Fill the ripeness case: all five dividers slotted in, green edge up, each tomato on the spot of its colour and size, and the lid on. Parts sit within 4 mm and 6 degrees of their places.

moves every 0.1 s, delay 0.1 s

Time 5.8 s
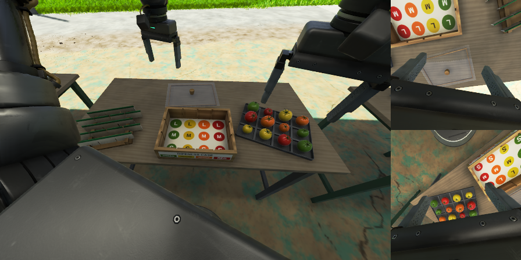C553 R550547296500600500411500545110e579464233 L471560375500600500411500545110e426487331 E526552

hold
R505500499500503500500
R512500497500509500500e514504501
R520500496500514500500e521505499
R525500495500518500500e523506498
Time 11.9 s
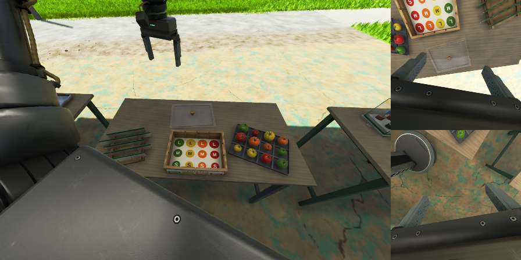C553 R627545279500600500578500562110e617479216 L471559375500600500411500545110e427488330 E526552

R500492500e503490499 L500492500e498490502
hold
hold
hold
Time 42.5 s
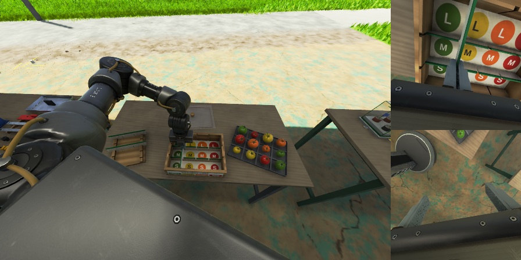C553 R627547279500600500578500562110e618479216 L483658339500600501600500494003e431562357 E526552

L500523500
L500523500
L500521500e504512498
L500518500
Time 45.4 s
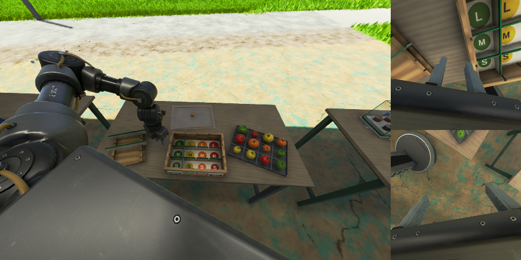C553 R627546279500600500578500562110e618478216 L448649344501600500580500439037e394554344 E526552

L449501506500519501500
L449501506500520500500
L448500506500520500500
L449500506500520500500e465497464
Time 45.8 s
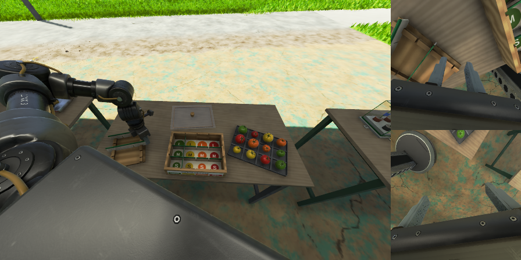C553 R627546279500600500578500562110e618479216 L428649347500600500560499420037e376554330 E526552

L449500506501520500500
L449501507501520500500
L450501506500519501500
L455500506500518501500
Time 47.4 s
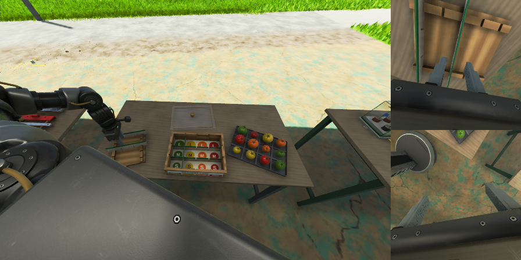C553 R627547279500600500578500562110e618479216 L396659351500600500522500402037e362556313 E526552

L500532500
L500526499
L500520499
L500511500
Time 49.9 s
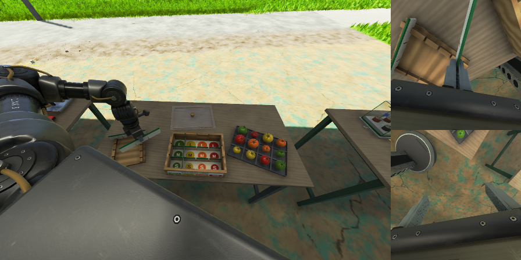C553 R627546279500600500578500562110e618479216 L432649347500600500564501423003e382555336 E526552

L560500493500480499500
L559500493500480499500
L560500493500479500500e561503532
L560500493500479500500e565495529
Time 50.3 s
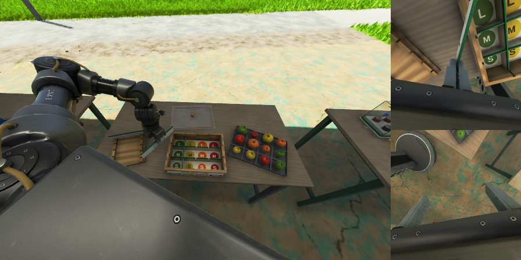C553 R627546279500600500578500562110e618479216 L453649344500600500581500441003e398557347 E526552

L559500493500480500500e566491524
L559500493500480500500e565494518
L559501493500480500500e564502512
L556503493500481499500e557504507
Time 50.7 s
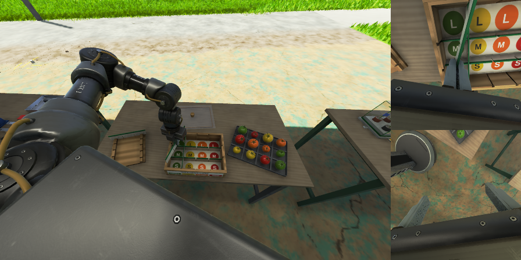C553 R627547279500600500578500562110e618479216 L477649341500600500594500466003e425555356 E526552

L552505494500482499500
L539506495500486500500
L525506497500491500500
L512504498
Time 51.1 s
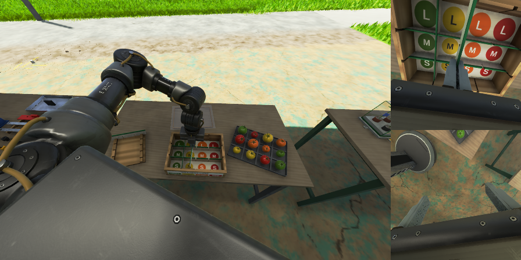C553 R627547279500600500578500562110e618479216 L498651338500600500599500490003e447557358 E526552

hold
hold
hold
hold
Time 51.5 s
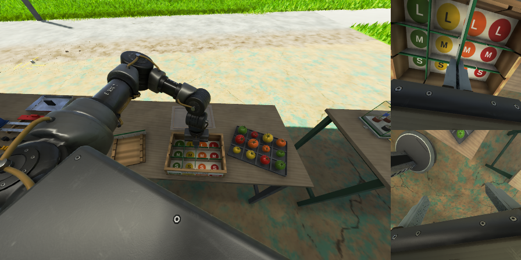C553 R627547279500600500578500562110e618479216 L501653338500600500600500493003e450558357 E526552

L500504500
L500509500500499500500
L499513500
L499514500
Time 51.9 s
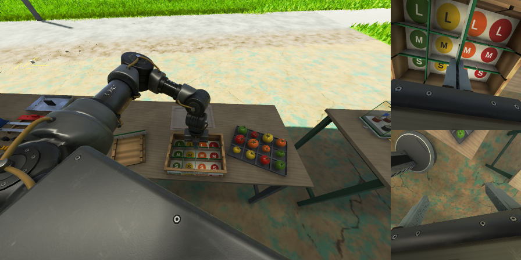C553 R627547279500600500578500562110e618479216 L501654338500600500600500494003e450560357 E526552

L500518500
L501521500
L500523500
L500523500
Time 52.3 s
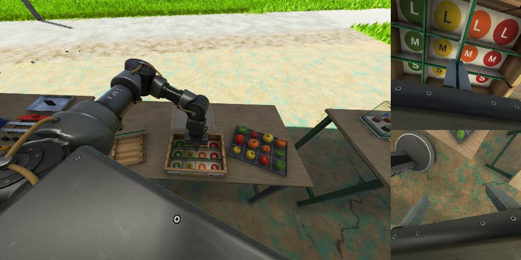C553 R627547279500600500578500562110e618479216 L501661338500600500600500494003e451565357 E526552

L499521500
L499519500
L500515500
L500513500
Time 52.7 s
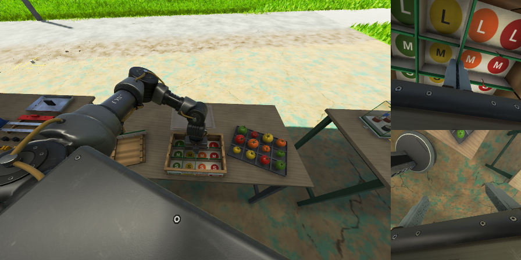C553 R627547279500600500578500562110e618479216 L501671338500600500600500494003e451572355 E526552

L500508500
hold
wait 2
L500500500500500500524
hold
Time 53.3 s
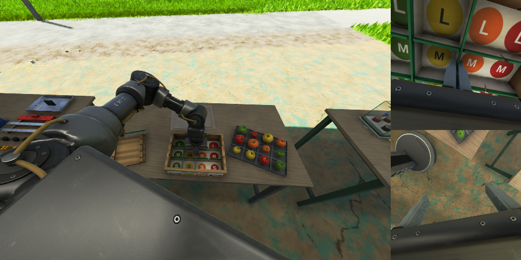C553 R627547279500600500578500562110e618479216 L501673338500600500600500494003e451574355 E526552

hold
hold
hold
hold
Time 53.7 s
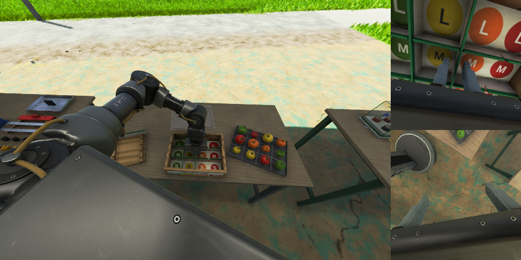C553 R627547279500600500578500562110e618479216 L501673338500600500600500494027e451574355 E526552

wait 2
L500495500
L500489500
L500480500
L499473500500499500500e498480504
L496465501500493500500e494473505
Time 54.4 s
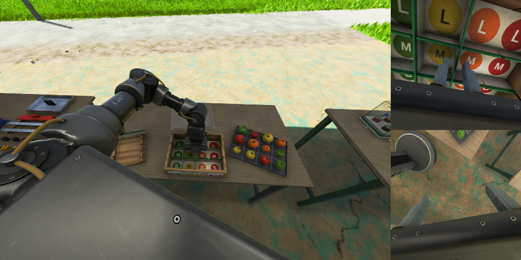C553 R627547279500600500578500562110e618479216 L501668338500600500600500494027e450569356 E526552

L490461503500485500500
L480464506500481500500
L470471509500480500510e467476502
L461482512499480500500e460481499
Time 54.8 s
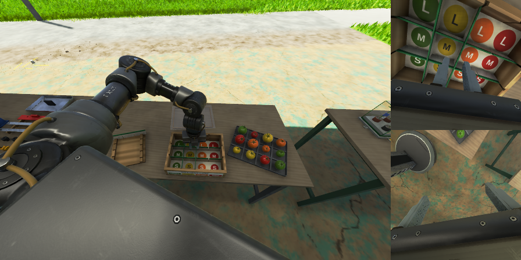C553 R627547279500600500578500562110e618479216 L497655339500600501599499511027e445561358 E526552

Re500500500 L457491513499481500500e456488497
L456498513500481501500
L456500513500480501500
L457499514500480500500
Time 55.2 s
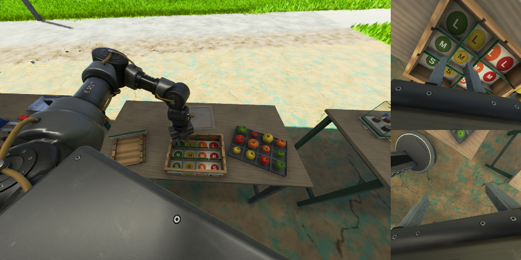C553 R627547279500600500578500562110e618479216 L479650345500600500591500541037e423555356 E526552

L456501513500480500500
L455501513500480500500
L456501513500481500500
L456500514500481500500
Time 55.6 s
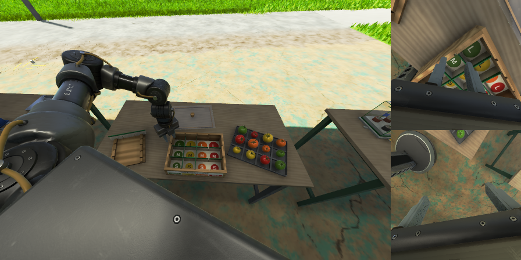C553 R627547279500600500578500562110e618479216 L461650351500600500576500564037e404555350 E526552

L456500514500480500500e462496480
L456500514500480500500
L457500513500481500500
L456501513500480501500
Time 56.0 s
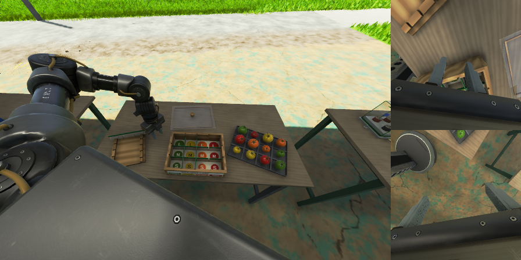C553 R627546279500600500578500562110e618479216 L443650356501600500556500583037e389554341 E526552

L456501513500480501500
L456501514500480500500
L456500514500480500500
L457500513500481500500
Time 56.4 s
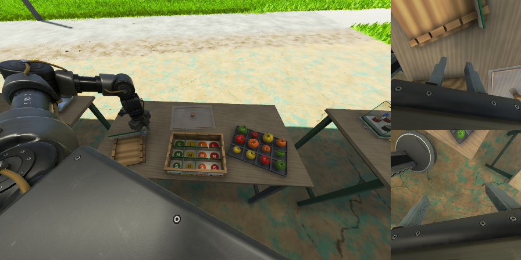C553 R627546279500600500578500562110e618479216 L428650362500600500534500594037e380554335 E526552

L456500513500481501500
L455501513500480501500
L456501514501480500500
L457500514501481500500
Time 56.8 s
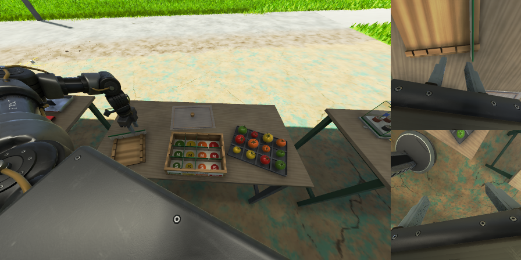C553 R627546279500600500578500562110e618479216 L410650367500600500507500600037e373555328 E526552

L460500513500482500500
L467500510500485501500
L477500507500490501500
L489500503500495500500
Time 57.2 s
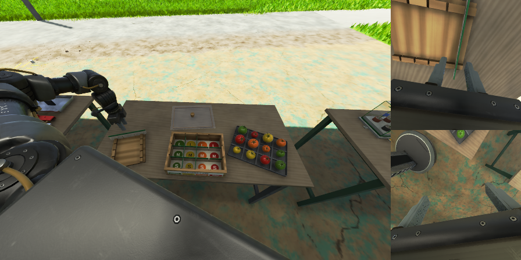C553 R627546279500600500578500562110e618479216 L394651372500600500482500598037e370555324 E526552

L496500501500498500500
hold
hold
L501508500e502498503
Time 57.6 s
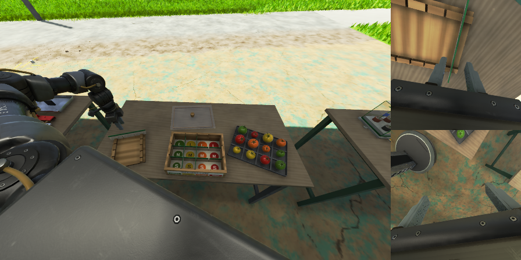C553 R627546279500600500578500562110e618479216 L391651373500600500478500597037e369555323 E526552

L501518500
L500528500
L500535499500500500484
L500535500
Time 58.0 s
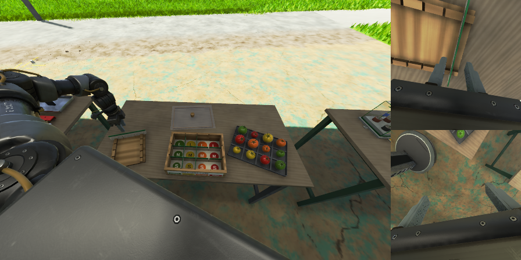C553 R627547279500600500578500562110e618479216 L391659373500600500478500597037e372557326 E526552

L500532500
L500526500
L500520499
L500512499
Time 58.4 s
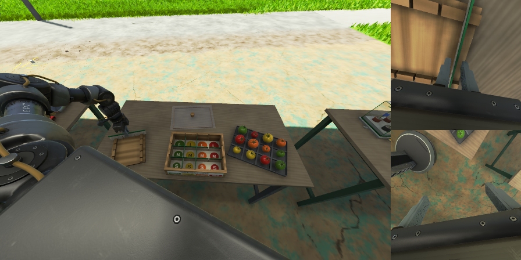C553 R627547279500600500578500562110e618479216 L391670373500600500478500597021e375561329 E526552

hold
L500500500
L500499500501500500480
hold
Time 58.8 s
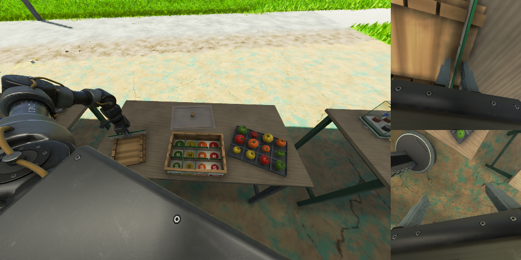C553 R627547279500600500578500562110e618479216 L391674373500600500478500597021e376562330 E526552

L500499500500500500500
hold
hold
hold
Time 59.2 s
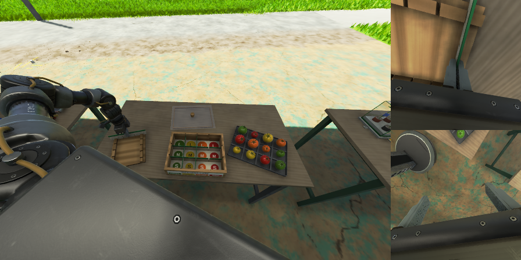C553 R627547279500600500578500562110e618479216 L391673373500600500478500597003e376562330 E526552

hold
hold
L500491500
L500480500
L500466500
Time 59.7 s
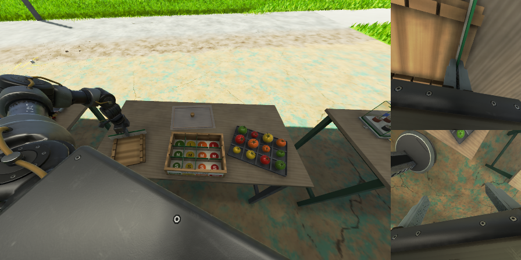C553 R627547279500600500578500562110e618479216 L391670373500600500478500597003e375561328 E526552

L502458499500501500500
L511456497500508500500
L522461494499515500500
L534473491499519501500
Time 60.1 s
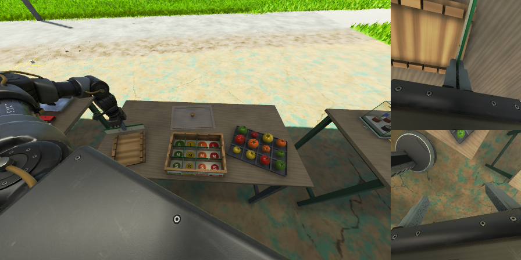C553 R627546279500600500578500562110e618479216 L394655373500600501484499599003e371557325 E526552

L544484488499520501500e507493509
L549494487500520500500e512495515
L550498487500520499500
L550500486500520499500
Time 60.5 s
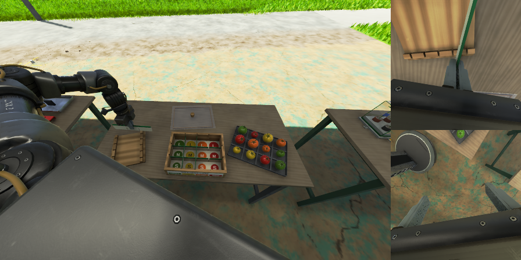C553 R627547279500600500578500562110e618479216 L411649368499600501512499599003e373554327 E526552

L550500486500520500500
L549500486499520500500
L550500486499520500500
L550500487500519500500e533498526
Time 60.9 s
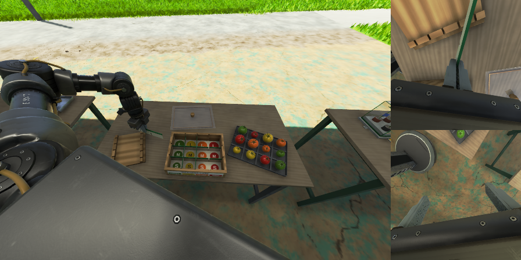C553 R627547279500600500578500562110e618479216 L434649361500600500543500591003e385554338 E526552

L550500486500519500500
L550499486500520499500
L550500486499520499500
L550500486500520500500
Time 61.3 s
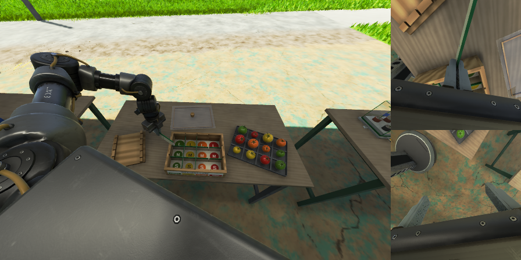C553 R627546279500600500578500562110e618479216 L454649355500600500566500575003e400554348 E526552

L549500487500520500500e545500520
L549500487500520500500e547499518
L550500486500520500500e551500516
L549500486500519500500e551500513
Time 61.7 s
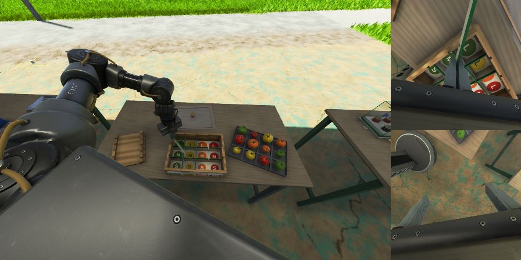C553 R627547279500600500578500562110e619479216 L471650351500600500582500557003e414555354 E526552

L550499486500520499500
L549499487500520499500
L550500486500520499500
L549501486500519500500
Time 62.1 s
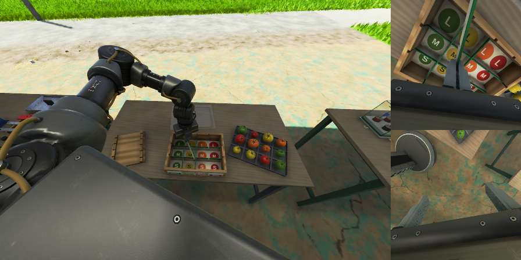C553 R627546279500600500578500562110e618479216 L491649345500600500595500532003e435554358 E526552

L549502486500519500500
L548503487500519500500
L545505488500518500500e549501493
L534506491500514500500
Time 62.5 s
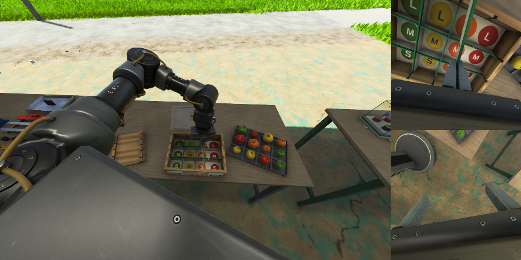C553 R627546279500600500578500562110e618479216 L513651338500600500600500503003e461556356 E526552

L523505494500510499500
L511503496
L503501499
hold
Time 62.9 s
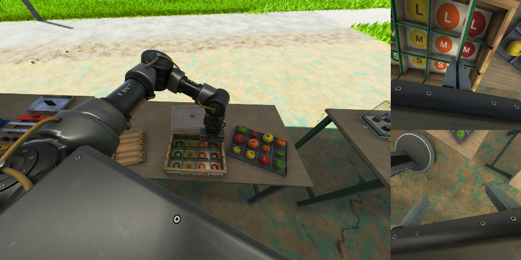C553 R627547279500600500578500562110e618479216 L519652337500600500600500494003e467557355 E526552

hold
hold
L500505500
L499510501
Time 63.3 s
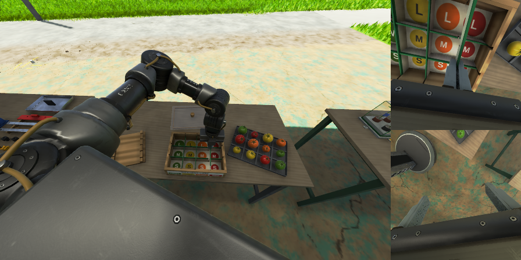C553 R627547279500600500578500562110e618479216 L519652337501600500600499494003e467557355 E526552

L499514501
L499514501
L500517500
L500520500
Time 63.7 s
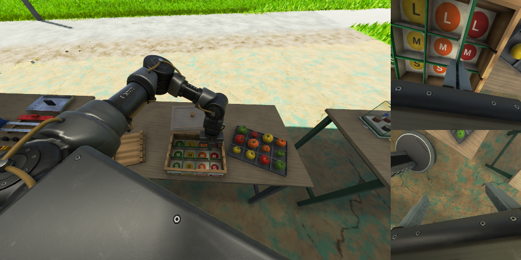C553 R627547279500600500578500562110e618479216 L519658337501600500600499494003e467560354 E526552

L500523500
L500524500
L500521500
L499518500
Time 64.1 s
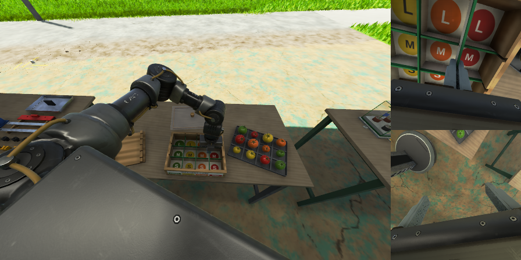C553 R627547279500600500578500562110e618479216 L519667337500600500600500494003e468567353 E526552

L500515500
L500514500
L500508500
hold
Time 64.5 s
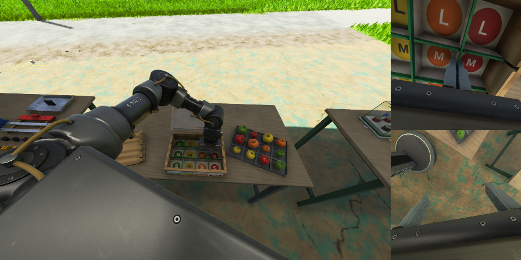C553 R627547279500600500578500562110e618479216 L519673337500600500600500494003e469572352 E526552

hold
L500500500500500501524
hold
hold
hold
